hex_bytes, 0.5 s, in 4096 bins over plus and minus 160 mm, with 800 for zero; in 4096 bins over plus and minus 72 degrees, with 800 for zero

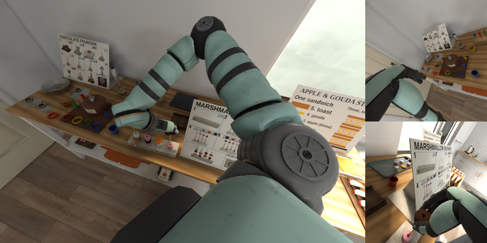R -32 427 292, 3 95 32, 100 0 -10, 20, tips 13 22 105, 18 54 105, 3 55 104. L -344 87 117, 0 100 0, 62 0 -78, 81, tips 13 10 103, 18 -89 104, 3 -90 105. Base. Head -39 47. Camera 606, 5 78 63, 100 -7 0

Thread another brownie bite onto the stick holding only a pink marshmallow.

8AB982769800800800F1B80281C7F280B7F07FD80A7E57FF7FF7FC802800800800000800800800800800800800800800800800800800800
